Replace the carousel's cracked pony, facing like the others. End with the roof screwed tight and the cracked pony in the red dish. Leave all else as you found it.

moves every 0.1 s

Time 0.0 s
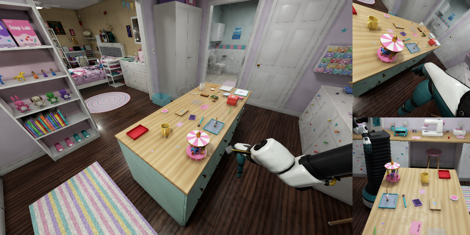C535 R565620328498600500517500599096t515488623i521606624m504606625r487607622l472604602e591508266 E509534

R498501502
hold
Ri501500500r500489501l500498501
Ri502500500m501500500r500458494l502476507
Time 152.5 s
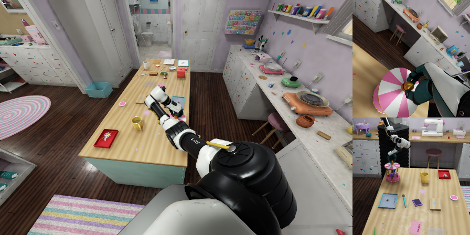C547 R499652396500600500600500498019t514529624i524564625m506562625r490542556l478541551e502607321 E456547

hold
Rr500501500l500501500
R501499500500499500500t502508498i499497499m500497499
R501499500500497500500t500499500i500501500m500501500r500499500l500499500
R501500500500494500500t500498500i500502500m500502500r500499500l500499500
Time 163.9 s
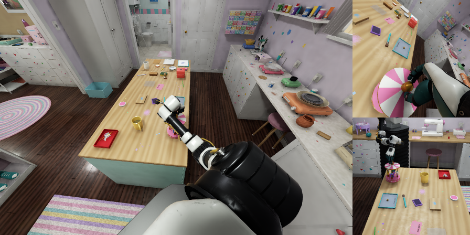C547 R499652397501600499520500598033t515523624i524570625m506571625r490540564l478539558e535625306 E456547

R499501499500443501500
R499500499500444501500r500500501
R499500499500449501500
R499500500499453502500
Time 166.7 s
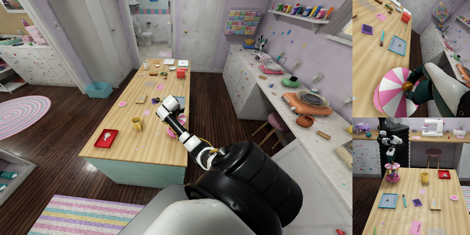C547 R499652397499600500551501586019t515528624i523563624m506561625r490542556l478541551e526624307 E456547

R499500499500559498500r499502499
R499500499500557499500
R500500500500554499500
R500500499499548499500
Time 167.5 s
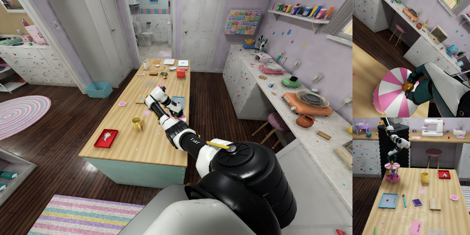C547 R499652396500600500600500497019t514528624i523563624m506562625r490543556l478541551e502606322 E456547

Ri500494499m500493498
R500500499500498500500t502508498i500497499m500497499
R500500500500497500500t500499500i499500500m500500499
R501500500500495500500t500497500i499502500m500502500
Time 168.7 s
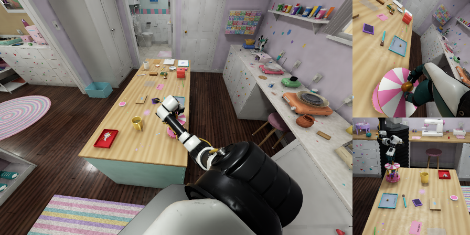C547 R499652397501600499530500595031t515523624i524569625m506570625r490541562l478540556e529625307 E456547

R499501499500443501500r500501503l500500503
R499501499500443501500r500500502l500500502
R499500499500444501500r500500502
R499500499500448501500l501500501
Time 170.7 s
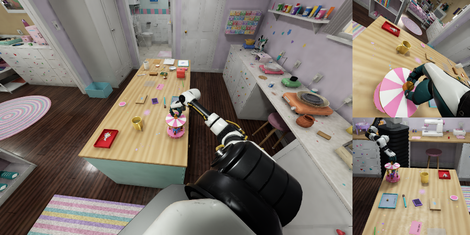C547 R499653397501600500413501549020t515528624i524564625m506563626r490540564l479540558e558608318 E456547

R499500500501544500500r500500497l501500497
R500500500501544500500r500500497
R500500500500547500500t501519494l501501498
R500501499500551500500i499491497r500500497l500500498
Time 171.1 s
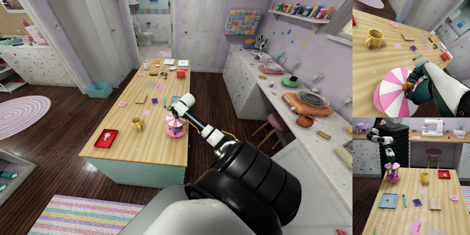C547 R499653397500600499460501592019t516528624i524563625m505562625r490540561l479540555e555617310 E456547

R500500500501552500500
R500500500501553499500t500519494r500501497l500500498
R500500500500553499500
R500500499500553499500
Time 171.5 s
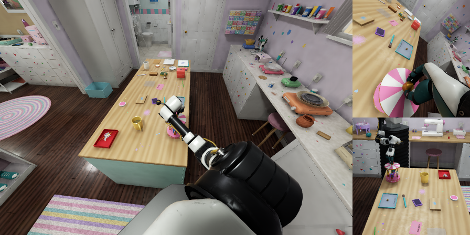C547 R499653397499600499524501597019t515528624i524563625m505562625r490540558l479540553e534625306 E456547

R501500499500553499500r500501498l500501498
R501500499500550499500
R500500499500543499500
R500500499500534499500i498492498m500490496r499502499l500501499
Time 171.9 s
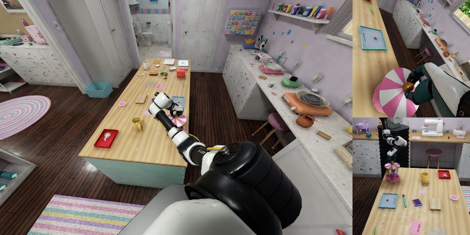C547 R499653396499600500584501554019t515528624i524562625m505562625r490541556l478541551e515620311 E456547

R501500499500530499500
R501500499500529499500
R500500499500529499500
R500500499500526500500
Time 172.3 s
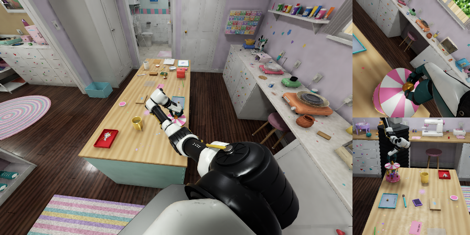C547 R499653396500600500599500515019t515528624i523562625m506562626r490543556l478542551e506612317 E456547

R501500498500516500500
R501499498500506500500
hold
hold
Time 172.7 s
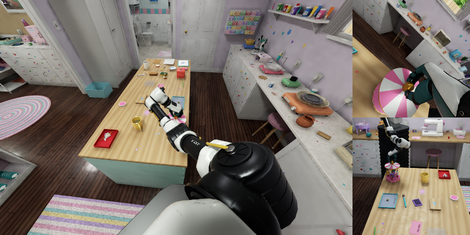C547 R499653396500600500600500505019t514528624i523562625m506562626r490543556l478542551e503609320 E456547

R500500499500508500500
R500500499500517500500
R500500499500521500500
R501500498500520500500
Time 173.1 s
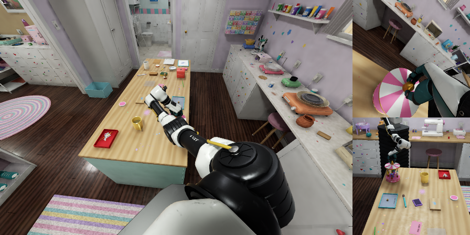C547 R499653396500600500598500483019t514528624i523562625m506562626r490543556l478542551e500602324 E456547

R501500498500513500500
hold
R500500498500501500500
hold
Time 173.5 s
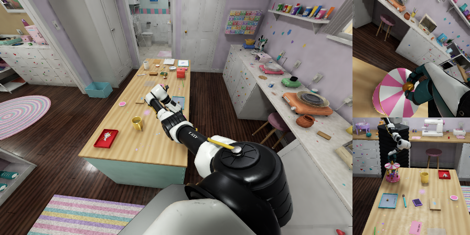C547 R499653396500600500597500474019t514528624i523562625m506562626r490543556l478542551e498598326 E456547

Rt500520494i499493498m500489495
R500500499500499500500t500510498i500496499m500494498
R500500499500497500500t501500500i499500500m499500500
R500500499500495500500t500498500i500502500m500502500
R500500498500493501500t500496500i500504500m500504500
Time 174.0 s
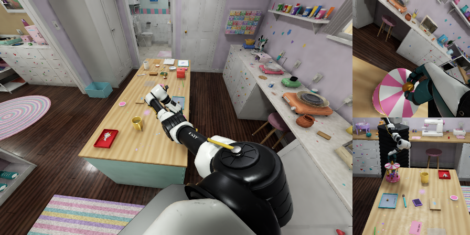C547 R499653396500600500597499476022t514526625i523563625m505563626r490543556l478542551e498599326 E456547

R500500499500484501500t500495500i500507500m500509500r500499502l500499501
R500501499500470500500i500506500m500507500r501497503l501498505
R500501499501459500500t501500500r500498506l500499504
R500501498501451500500m501500500r500499504l501498504
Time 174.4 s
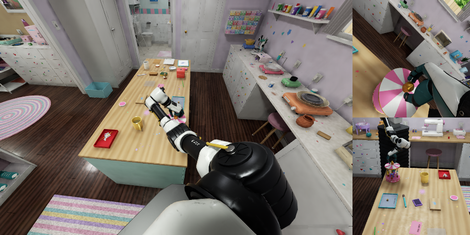C547 R499653396500600499599500515034t514521625i523570625m506571626r490540559l478540554e505611319 E456547

R500500499500445500500t500507500i500495500m501494500r500500507l501499505
R500500499500443500500t500506500
R499500499501445500500t500506500i500495500m500494499
R499500499501464500500t500499500i500495500m500494500l500500501
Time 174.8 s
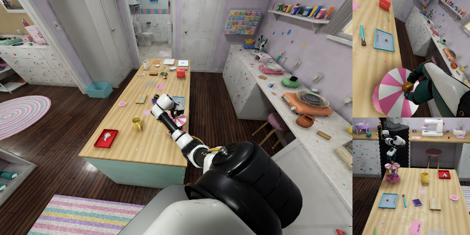C547 R499653397500600500560500580024t515527625i523565625m507565626r490540566l479539559e522624308 E456547

Ri500495500m500494500
R499500500500500501500t500502500i500499500m500499500
R499501499500505500500t500510498i499497499m500497498r500500499l500500499
R499501499500512500500t501518495i499493497m499494496r500500497l500500497
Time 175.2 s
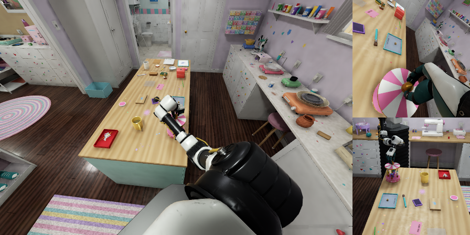C547 R499653397500600500552500586022t515526625i524564626m507562626r490540566l479539559e525624307 E456547

R499500499500519500500t502519494i499491497m499492496l501500497
R499500499500524500500t502519495i499490497m499491497r500500497
R500500500500524500500t504518495m500492497r500500497l501501497
R500500500500516500500t505520494i498489497m500492497r500500497
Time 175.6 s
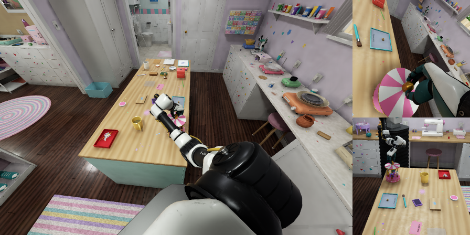C547 R499653396500600500575500566018t512528624i524563625m506561625r490540562l479539556e517622310 E456547

Rr500500497l500500498
R500500499t506521494r500500497l500500498
Rl500500498
hold
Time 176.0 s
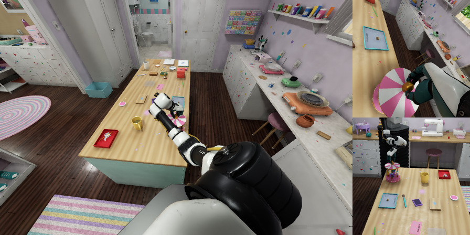C547 R499653396500600500578500562018t512528624i524563625m506561625r491540559l479540553e516621310 E456547

Rt507521494r499501498l500501499
R500500499500501500500
R500500500500508500500
R500500500500516500500r500501499l500501499
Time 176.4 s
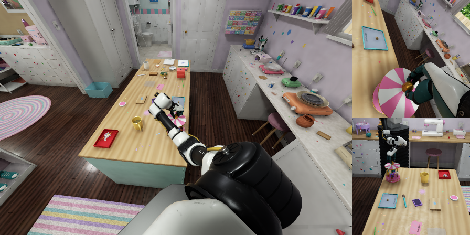C547 R499653396500600500581500559018t513528624i524563625m506560625r490541557l479541552e515621311 E456547

R499500500500521500500
R499500499500522500500
R500500499500515500500t507521493i497489496r500502499
hold
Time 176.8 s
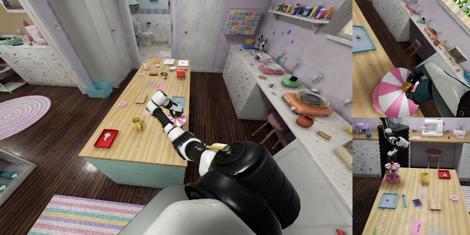C547 R499653396500600500593500537017t512529624i524562625m506560625r490542556l478542551e509616315 E456547

Rt509521493
hold
hold
R500500499500512500500
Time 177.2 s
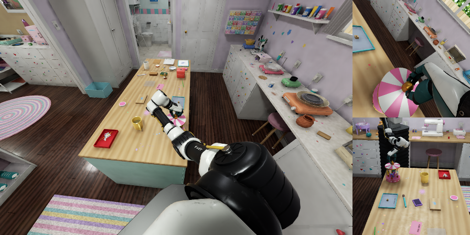C547 R499653396500600500594500535017t512529624i523562625m506560625r490543556l478542551e509616315 E456547

R500500499500522500500t510521493
R500499499500518500500
R501499499500508500500
hold
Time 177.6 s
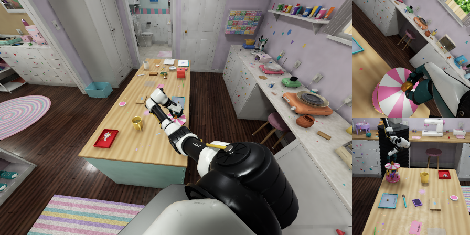C547 R499653396500600500599500515017t514529624i523563625m506559624r490543556l478542551e505611318 E456547

Ri498488496m500495498
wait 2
Rt503511497i499493498m500498499
Rt499500500i500499500m499500500
Rt500498500i500502500m500502500
